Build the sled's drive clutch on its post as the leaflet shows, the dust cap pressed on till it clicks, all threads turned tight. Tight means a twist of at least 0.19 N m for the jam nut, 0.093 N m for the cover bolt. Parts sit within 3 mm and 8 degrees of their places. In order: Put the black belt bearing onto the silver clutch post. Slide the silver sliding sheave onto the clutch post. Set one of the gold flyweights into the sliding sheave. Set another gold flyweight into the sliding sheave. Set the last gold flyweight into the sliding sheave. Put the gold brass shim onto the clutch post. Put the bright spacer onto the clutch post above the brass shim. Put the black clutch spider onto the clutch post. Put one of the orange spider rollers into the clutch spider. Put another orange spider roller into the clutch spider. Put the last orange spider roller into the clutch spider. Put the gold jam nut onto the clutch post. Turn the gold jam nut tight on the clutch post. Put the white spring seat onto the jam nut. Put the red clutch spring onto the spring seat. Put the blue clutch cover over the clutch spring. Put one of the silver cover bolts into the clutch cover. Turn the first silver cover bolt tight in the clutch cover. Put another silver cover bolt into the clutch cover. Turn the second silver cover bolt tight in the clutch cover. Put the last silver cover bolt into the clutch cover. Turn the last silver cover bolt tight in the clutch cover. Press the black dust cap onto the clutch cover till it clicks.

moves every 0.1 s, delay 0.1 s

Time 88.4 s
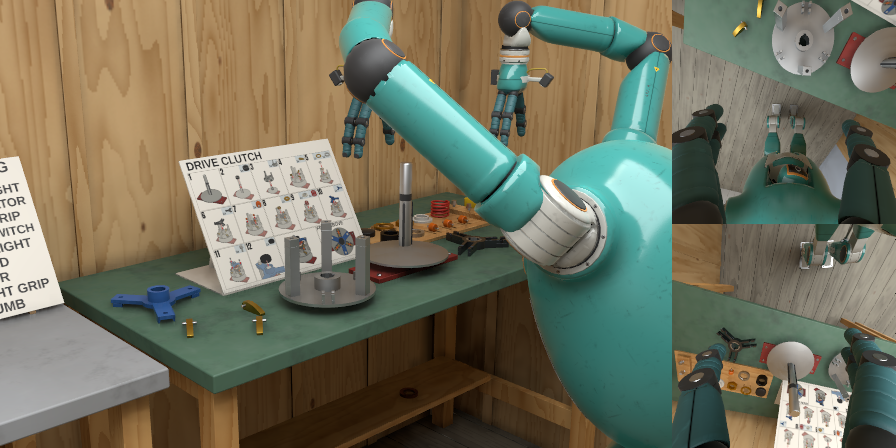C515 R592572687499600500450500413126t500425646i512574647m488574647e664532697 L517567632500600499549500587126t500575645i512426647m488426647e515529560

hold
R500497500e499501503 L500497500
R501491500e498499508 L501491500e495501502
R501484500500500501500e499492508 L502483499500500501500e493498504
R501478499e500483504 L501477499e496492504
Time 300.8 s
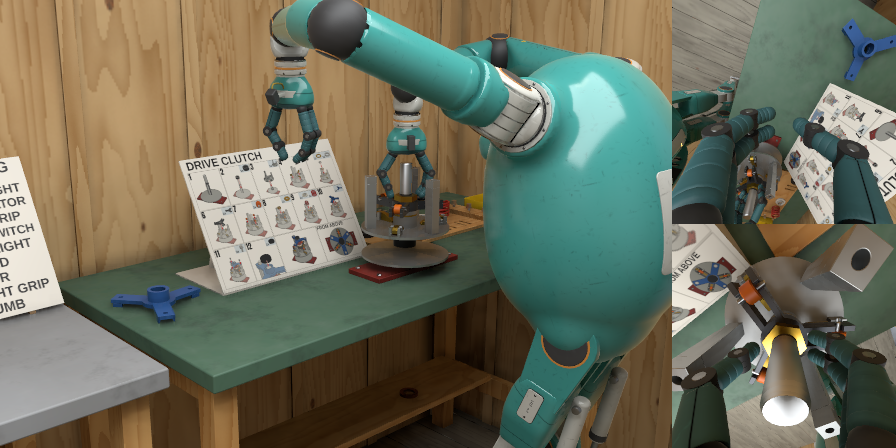C515 R539608712500600500595500532051t500465645i512533647m488534647e597536757 L480575645500600500411500546019t500519645i512483647m488483647e502513574

R500501500500480500500t500510498i500492499m500492499
R500500500500491500500t500505500i500495500m500499500
Ri500499500
Rt500503500i500497500m500497500
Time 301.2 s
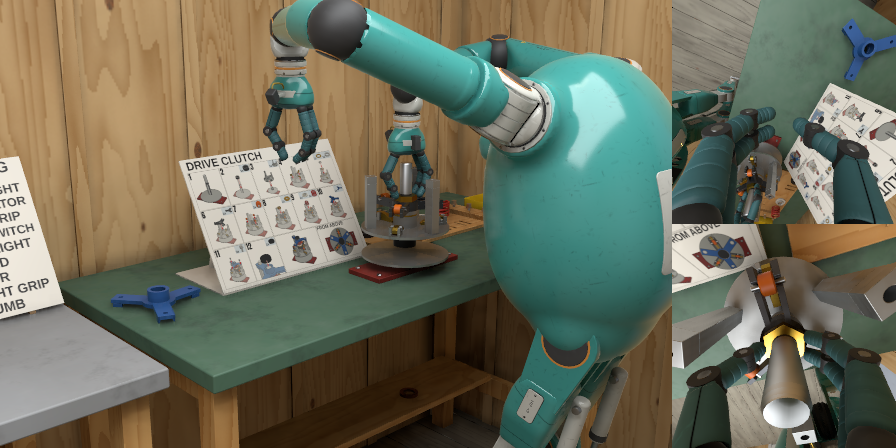C515 R539608712500600500587500549041t500472645i512530647m488530647e597536757 L480575645500600500411500546019t500519645i512483647m488483647e502514574

Rt500512496i500489497m500488497
Rt500521492i500481495m500481495
Rt500523491i500480494m500480494
Rt500524491i500479494m500480494
Rm500480494
R500500500500504500500
R500500500500509500500
R500500500500507500500
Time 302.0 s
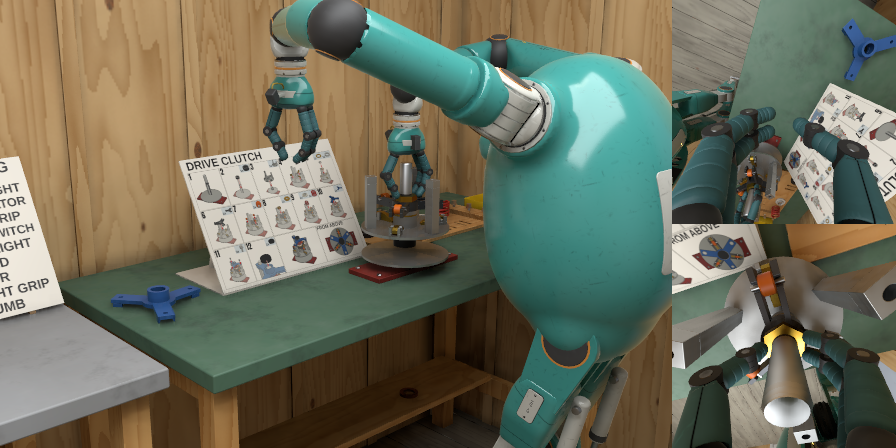C515 R539608712500600500589500545037t500474645i512528646m488528646e597536757 L480575645500600500411500546019t500519645i512483647m488483647e502514574

hold
Rt500516494i500486496m500484496
Rt500512496i500488497m500487497
R499504501499501500500t500509498i500490498m500489498
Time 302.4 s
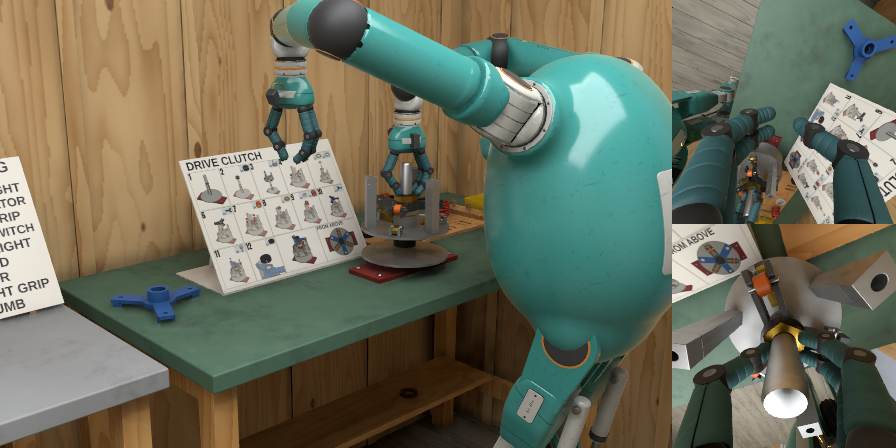C515 R540607712500600500591500541026t500480643i512523645m488524646e597536757 L480575645500600500411500546019t500519645i512483647m488483647e502514574

R499504501499506500500t500507498i500492498m500491498
R499505501500511501500t500506499i500493499m500492498
R499505501500509501500t500504499i500494499m500493498
R499505501500504500500t500503500i500495500m500494499
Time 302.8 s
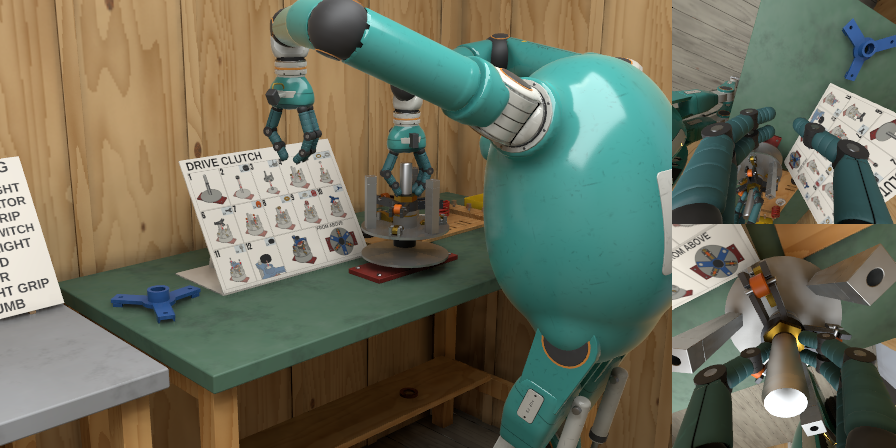C515 R540607712500600500594500533027t500480643i512524645m488524646e598536757 L480575645500600500411500546019t500519645i512483647m488483647e502514574

Rt500502499i500496499m500496499
Rt500501500i500497500
Rm500497499
R500503501t500497501i500500501m500500499
R500501500500500500500t500490502i500506501m500506501
R500500499t500485502i500511501m500511501
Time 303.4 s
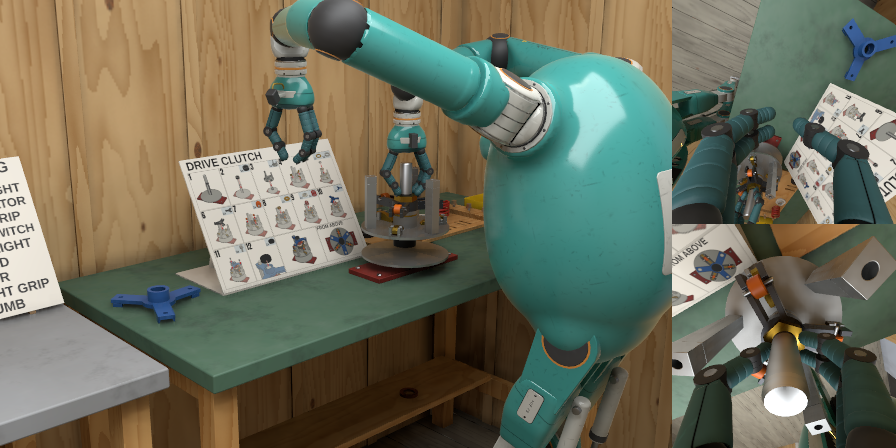C515 R540607712500600500595500531027t500479644i512523646m488524645e598536757 L480575645500600500411500546019t500519645i512483647m488483647e502514574

Rt500484502i500512501m500511501
R500500500i500509500
Rt500496500i500504500m500504500
R500501501500499500500
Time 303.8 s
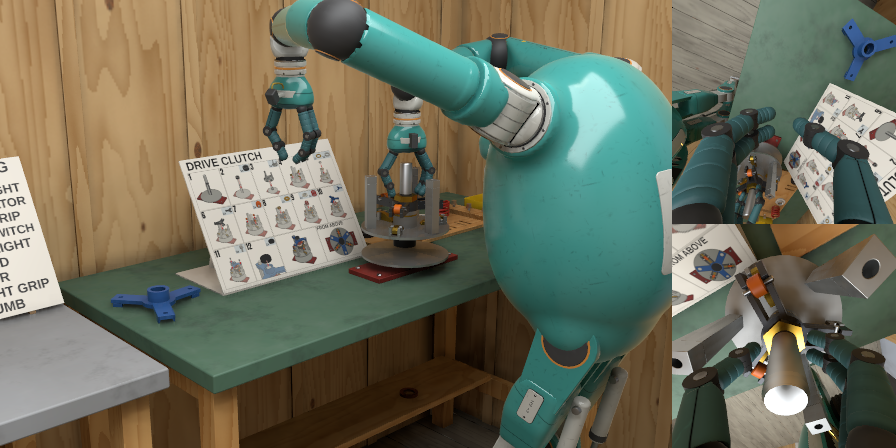C515 R540607712500600500595500531054t500463646i512535647m488534647e598536757 L480575645500600500411500546019t500519645i512483647m488483647e502514574

R500503502500491500500e501499500
R500504503500483500500t500503500i500497500m500497500
R500503502500486500500t500512500i500488500m500489500
Rt500506499i500496499m500496499
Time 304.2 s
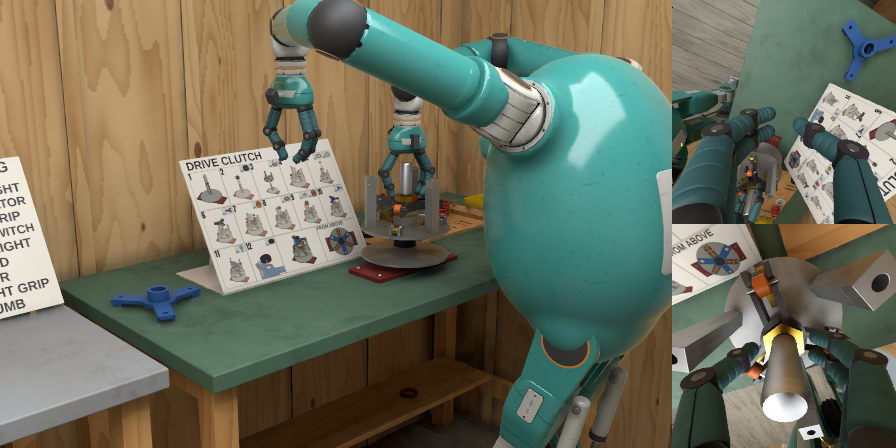C515 R540608712500600500589500546053t500464646i512535647m488534647e598536757 L480575645500600500411500546019t500519645i512483647m488483647e502513574

Rt500502500i500498500m500498500
Rt500501500i500499500m500498500
Rt500512498i500491499m500491499
Rt500521494i500484496m500484496
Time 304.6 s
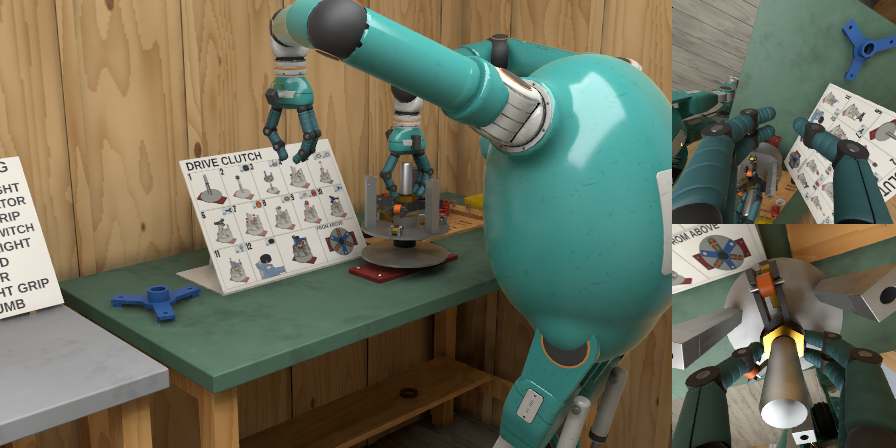C515 R540608712500600500588500548041t500470645i512529646m488528647e598536757 L480575645500600500411500546019t500519645i512483647m488483647e502513574

Rt500526490i500480494m500480494
hold
Ri500481494m500480494
Rt500524491
R500500501500504500500
R500500501500508500500
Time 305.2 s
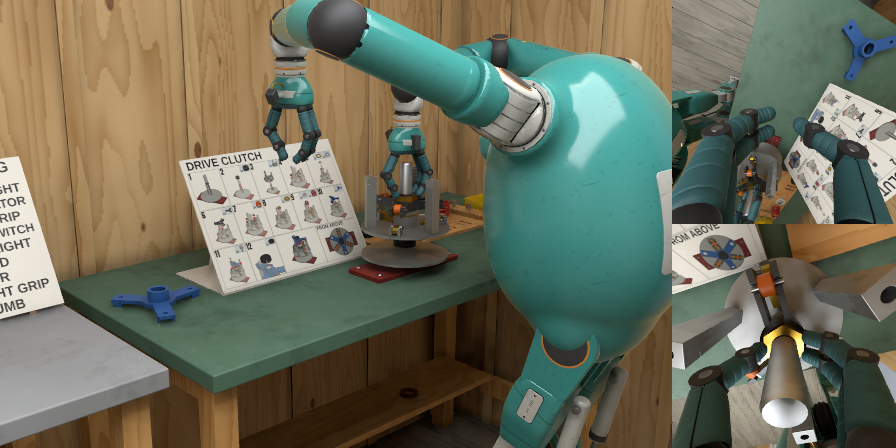C515 R540608712500600500589500546037t500473645i512527646m488527646e598536757 L480575645500600500411500546019t500519645i512483647m488483647e502513574

R500501501500507500500
Rt500521493i500483496
R500504500m500486496
Rt500513496i500489498m500488497
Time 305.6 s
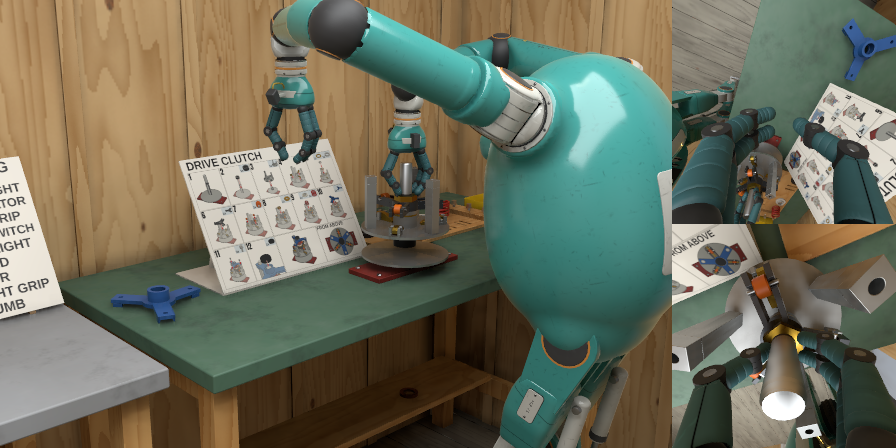C515 R540607712500600500591500541026t500480643i512522645m488523645e598536757 L480575645500600500411500546019t500519645i512483647m488483647e502513574

R500505500500501500500t500510497i500492498m500490498
R500505500500504500500t500508498i500493499m500492498
R500505501500506500500t500506499i500494499m500493499
R500505501499505500500t500505499i500495499m500494499
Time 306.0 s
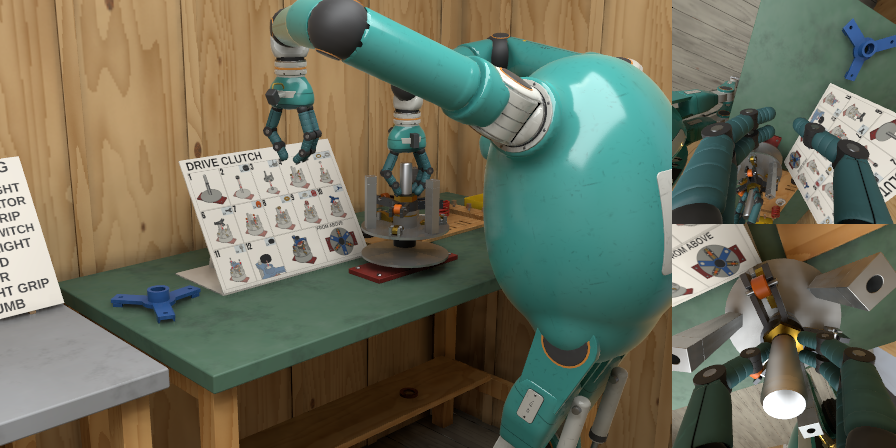C515 R540607712500600501593500537027t500479643i512522645m488524646e598536757 L480575645500600500411500546019t500519645i512483647m488483647e502513574

Rt500504499i500496499m500495499
R500505501500501500500t500503500i500497500
Rt500502500m500496499
Ri500498500
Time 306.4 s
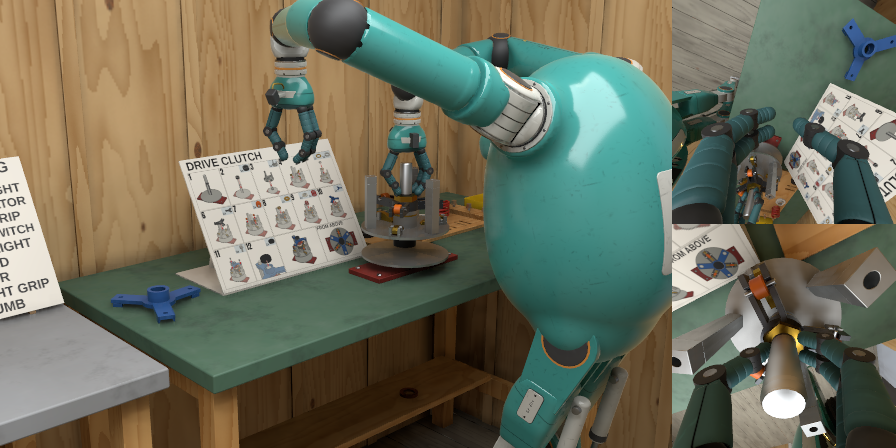C515 R540607712500600500593500536027t500479644i512523645m488524646e598536757 L480575645500600500411500546019t500519645i512483647m488483647e502513574

R500503500t500498501i500501501m500499500
R500501500t500491501i500507501m500506500
R500500500500500500500t500485502i500512501m500511501
Rt500484502i500513501
Rt500488501
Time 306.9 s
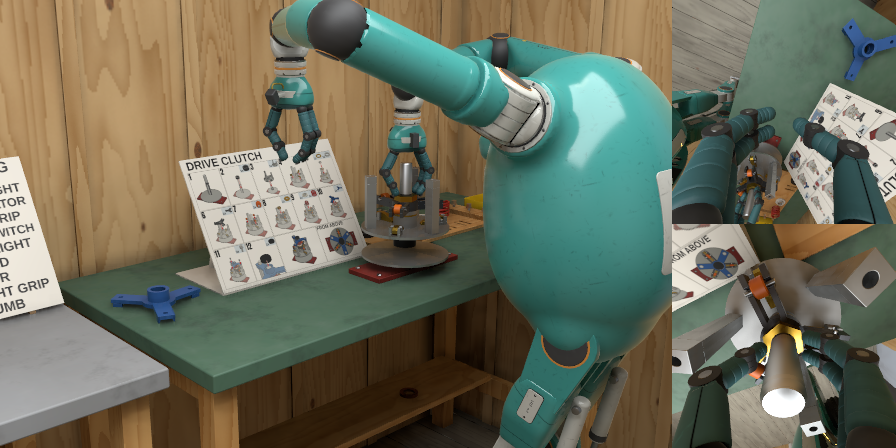C515 R540607712500600500593500536048t500467646i512532647m488532647e598536757 L480575645500600500411500546019t500519645i512483647m488483647e502513574

Rt500496500i500504500
R500501500500499500500
R500503500500494500500t500501500
R500505501500488500500
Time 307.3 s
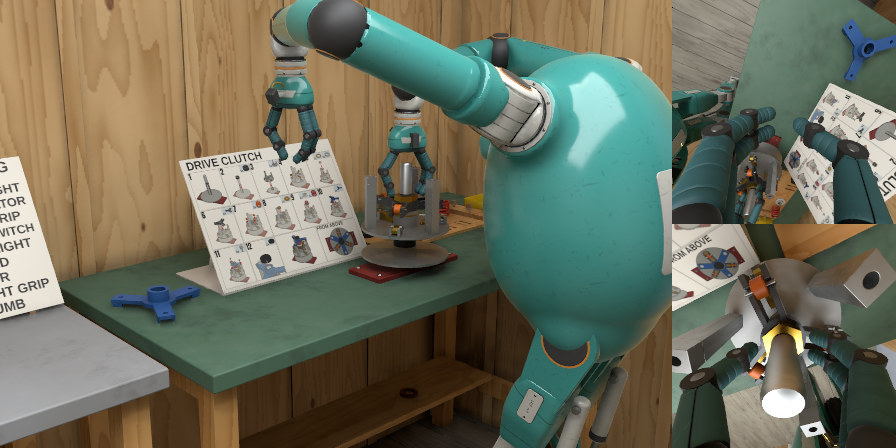C515 R540607712499600500592500539055t500463646i512536647m488535647e598536757 L480575645500600500411500546019t500519645i512483647m488483647e502513574

R500504501499490500500
hold
R500500500500499500500
Rt500504500i500497500m500496500
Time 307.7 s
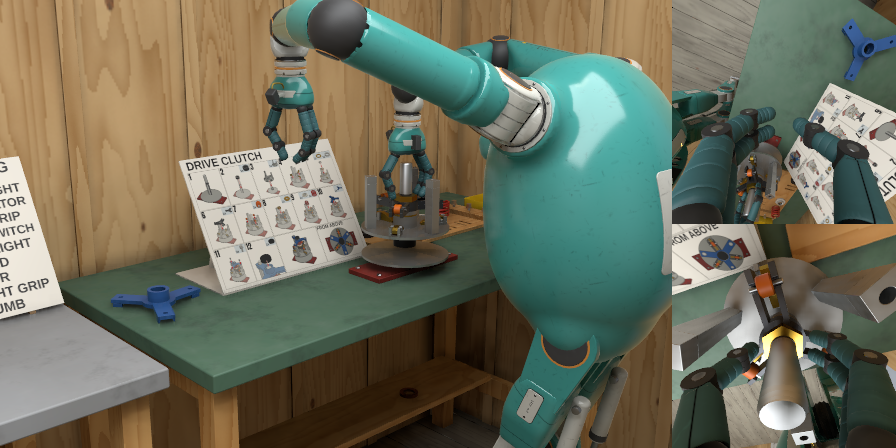C515 R540608713499600500588501548055t500463646i512536647m488535647e598537758 L480575645500600500411500546019t500519645i512483647m488483647e502513574

Rt500512500i500488500m500489500
Rt500506499i500496499m500495499
Rt500502500i500498500m500497500
Rt500500499i500495500m500499500
